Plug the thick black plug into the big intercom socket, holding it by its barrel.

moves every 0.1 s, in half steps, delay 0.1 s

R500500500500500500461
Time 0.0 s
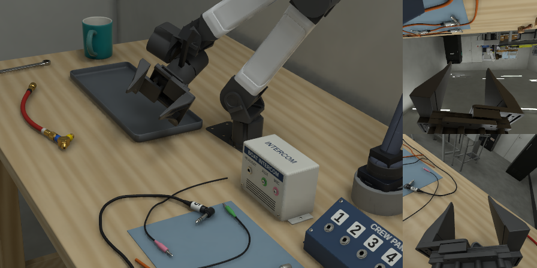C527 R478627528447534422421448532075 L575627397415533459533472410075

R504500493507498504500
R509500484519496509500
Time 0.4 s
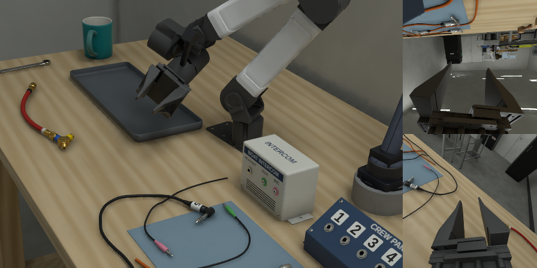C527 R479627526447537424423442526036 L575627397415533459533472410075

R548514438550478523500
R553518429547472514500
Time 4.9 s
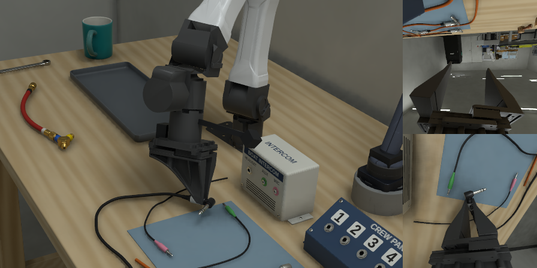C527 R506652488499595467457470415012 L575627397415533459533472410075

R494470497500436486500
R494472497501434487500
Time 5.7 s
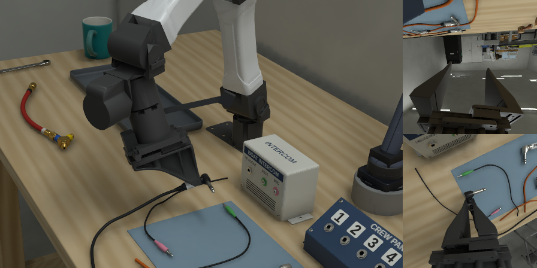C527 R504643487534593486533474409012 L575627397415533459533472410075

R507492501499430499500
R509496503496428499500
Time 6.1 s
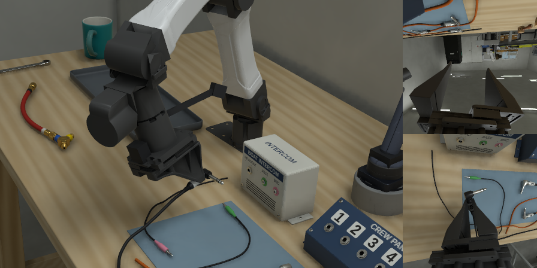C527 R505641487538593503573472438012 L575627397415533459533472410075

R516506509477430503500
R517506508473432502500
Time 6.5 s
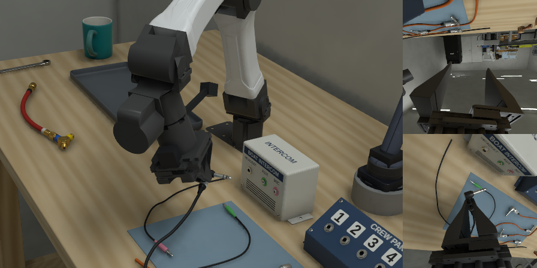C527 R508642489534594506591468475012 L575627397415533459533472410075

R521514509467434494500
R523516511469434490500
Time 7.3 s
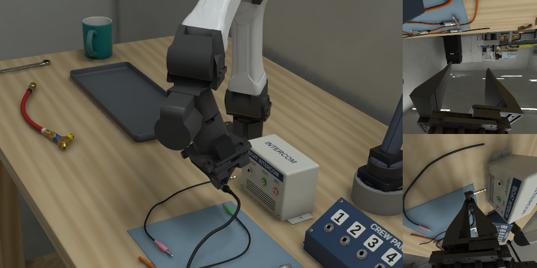C527 R514647493540592502580464549012 L575627397415533459533472410075

R504500498499496499500
hold
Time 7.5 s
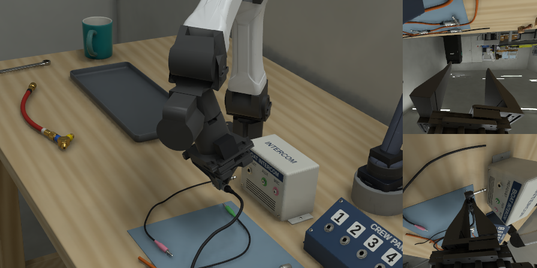C527 R515648493540591502578465552012 L575627397415533459533472410075

hold
hold
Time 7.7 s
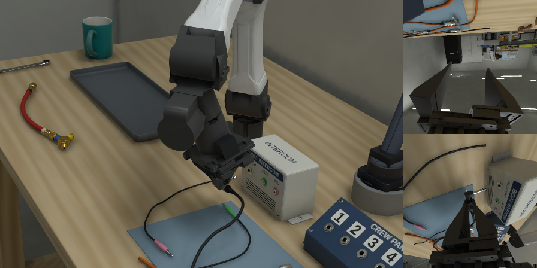C527 R515648493540591502578465552012 L575627397415533459533472410075

R510494504499496499500
R517488508500494500500
R520488511
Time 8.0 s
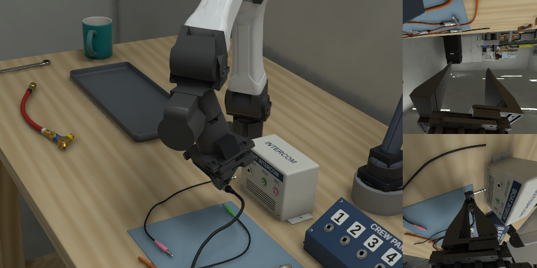C527 R515647493540592502578465552012 L575627397415533459533472410075

R517494511
R512496508
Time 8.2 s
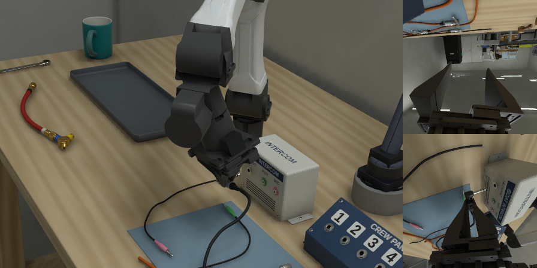C527 R517646494540592503577465554012 L575627397415533459533472410075

hold
hold
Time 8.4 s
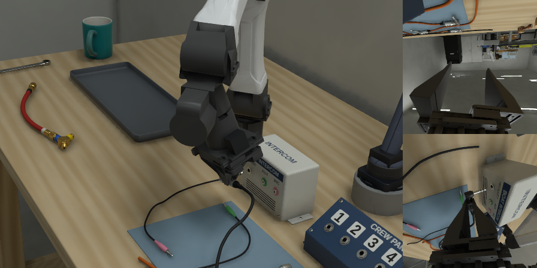C527 R518646494540592503576465554012 L575627397415533459533472410075

hold
hold
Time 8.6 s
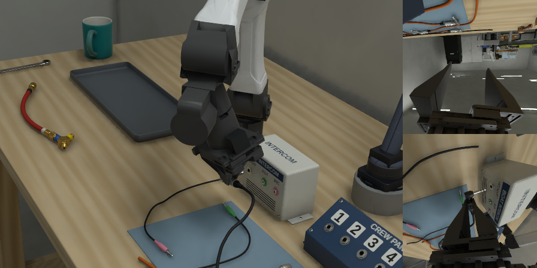C527 R518646494540592503576465554012 L575627397415533459533472410075

R509500505500502500500
R513500510500504500500
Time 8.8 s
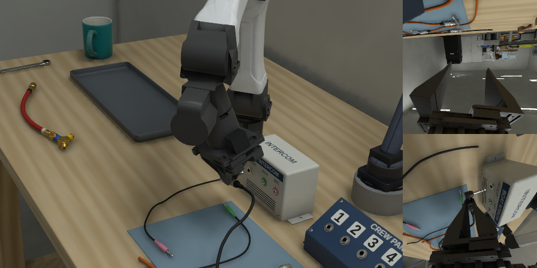C527 R518646494540592503576465554012 L575627397415533459533472410075

R516500512501504499500
R517498514
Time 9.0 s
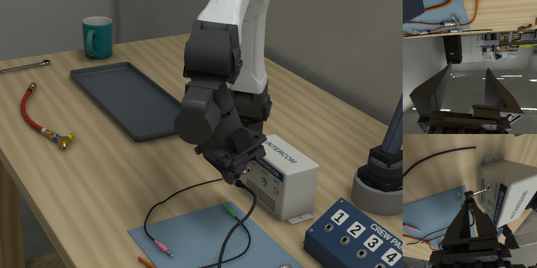C527 R520646496540592503577465553012 L575627397415533459533472410075

R523494516504502496500
R529492522507504493500
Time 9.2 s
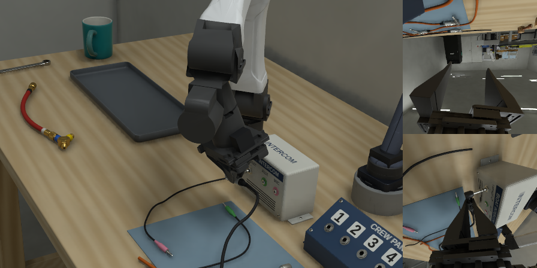C527 R521646497540592503577465553012 L575627397415533459533472410075

R536490532511506488500
R544486538515508484500
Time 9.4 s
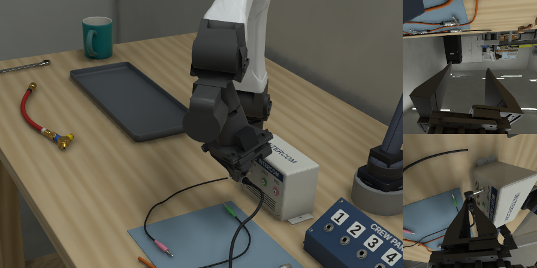C527 R523646497541591503577464552012 L575627397415533459533472410075

R557478554523512478500
R568472565530516474500
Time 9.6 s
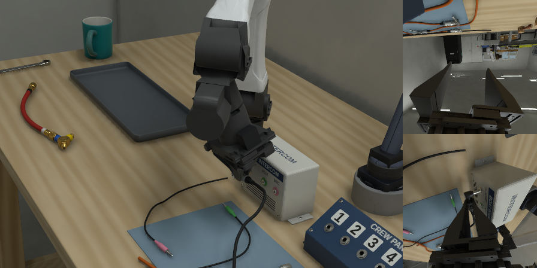C527 R524646498542591503577463552012 L575627397415533459533472410075

R576462574539520468500
R583454584547526462500
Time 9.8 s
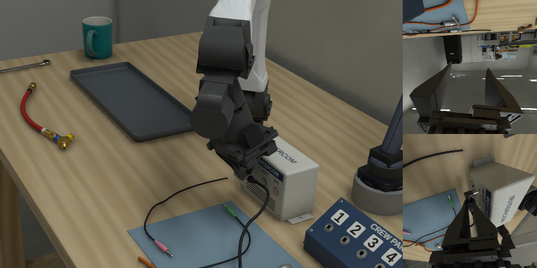C527 R525646499541591502577464552012 L575627397415533459533472410075

R590446594554530457500
R595438598558530453500
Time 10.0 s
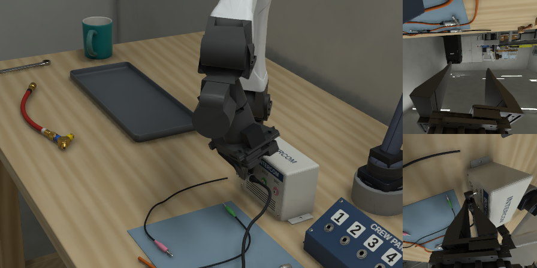C527 R526646500542591503577462551012 L575627397415533459533472410075

R599432605564532450500
R605426610566532447500
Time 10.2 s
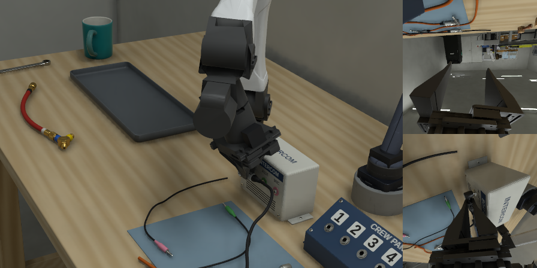C527 R527645501544590503577461550012 L575627397415533459533472410075

R606422612568532449500
R609420611
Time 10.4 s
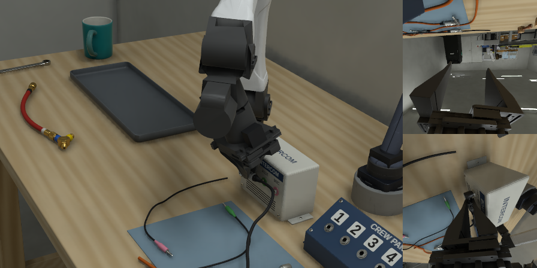C527 R528646501544590503577460550012 L575627397415533459533472410075

hold
hold
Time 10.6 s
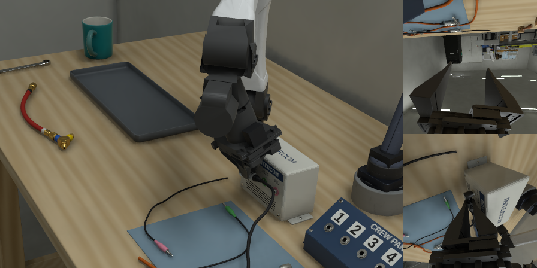C527 R528646501543590503577461551012 L575627397415533459533472410075

R593436594558526456500
R576452574544520468500
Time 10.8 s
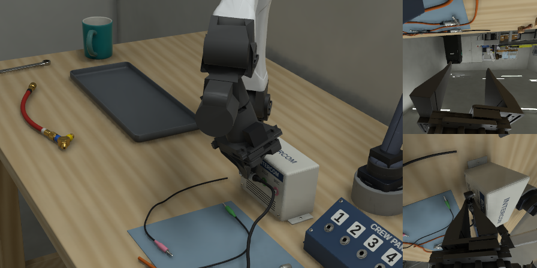C527 R528646501543590503577462551012 L575627397415533459533472410075

R550470550529512478500
R523486525514506488500
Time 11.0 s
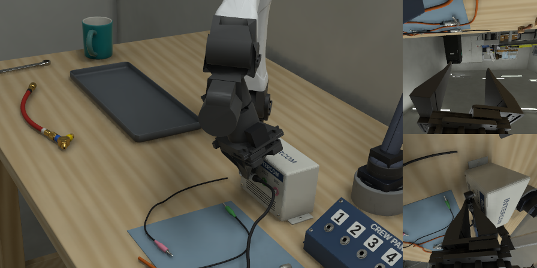C527 R527646500540591503577464552012 L575627397415533459533472410075

R501494501501500499500
R483500484493494507500
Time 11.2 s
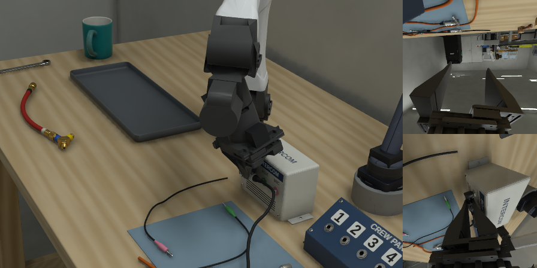C527 R527646500540592502578465552012 L575627397415533459533472410075

R480502481492492509500
hold
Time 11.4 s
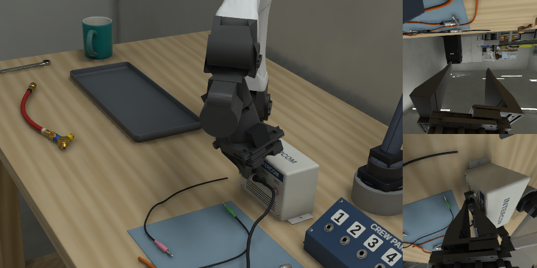C527 R526646499539592502578466553012 L575627397415533459533472410075

R496498496496496502500
R503496506501500499500
R504496507503500497500
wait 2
R499498501500500500510
R497498500500500500506
hold
R497496500
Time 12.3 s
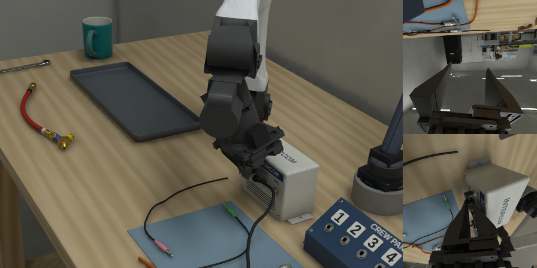C527 R526646500540592502578465552012 L575627397415533459533472410075

R494490500
R487480499
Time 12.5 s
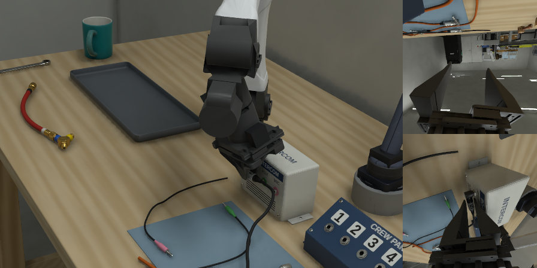C527 R526645499540592502578465552018 L575627397415533459533472410075

R472460495500500506500
R454440487499500513512
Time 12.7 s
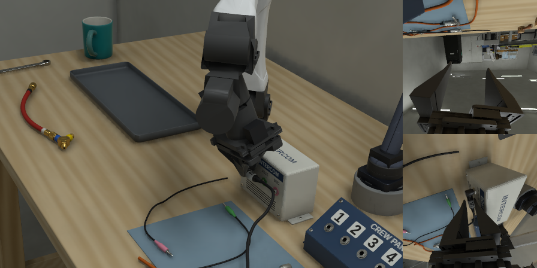C527 R524642499539592502578466552018 L575627397415533459533472410075

R443432482499498518500
R439434481501498520523
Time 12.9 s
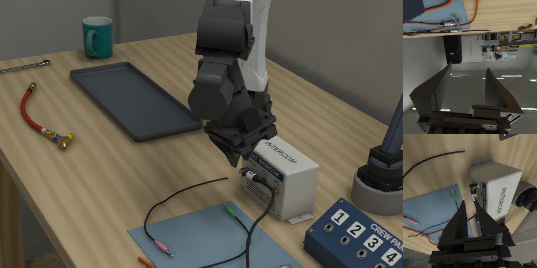C527 R520637498535594501580469552030 L575627397415533459533472410075

R443444482502498518500
R454456484502500516500
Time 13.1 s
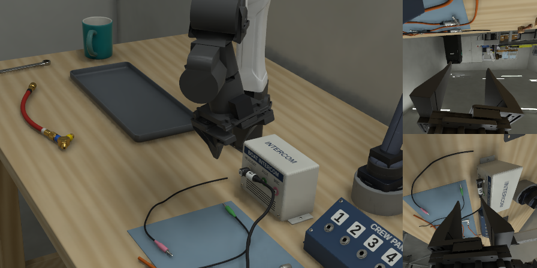C527 R514631496529596502581475553045 L575627397415533459533472410075

R473474491
R487488499500498506500
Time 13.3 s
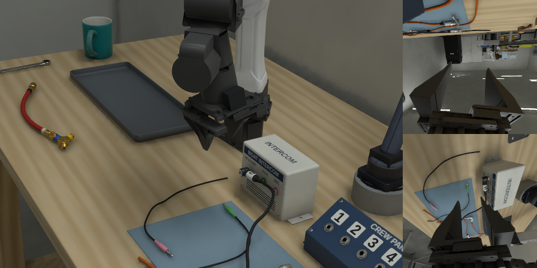C527 R510627494524597502583478552045 L575627397415533459533472410075

R496498502
hold
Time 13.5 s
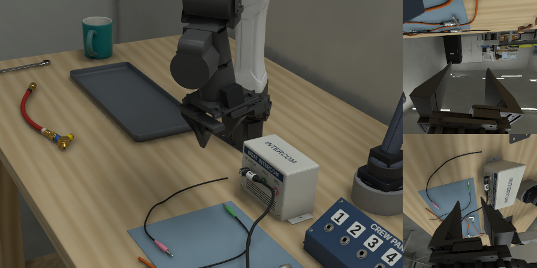C527 R510627494523597502582479553045 L575627397415533459533472410075

R499500501500500500500
hold
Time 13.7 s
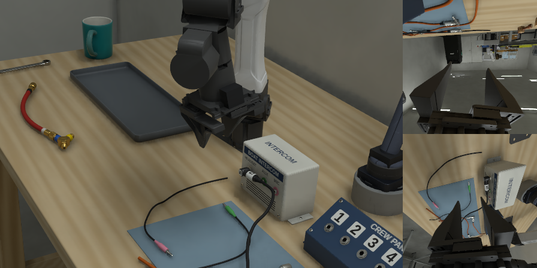C527 R510627494523597502582479553045 L575627397415533459533472410075

hold
hold
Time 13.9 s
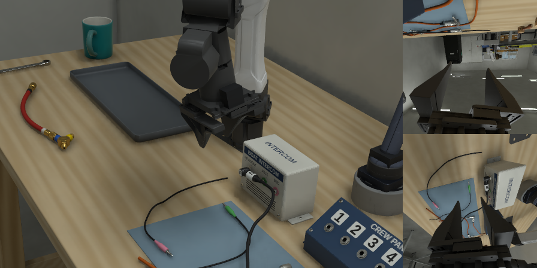C527 R510627494523597502583479552045 L575627397415533459533472410075

hold
hold
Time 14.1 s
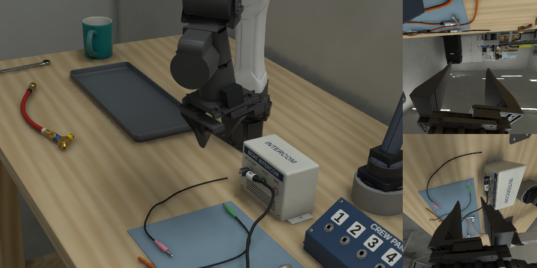C527 R510627494523597502583479552045 L575627397415533459533472410075

hold
hold
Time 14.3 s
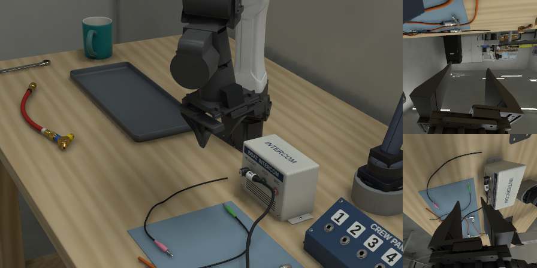C527 R510627494523597502583479552045 L575627397415533459533472410075

done
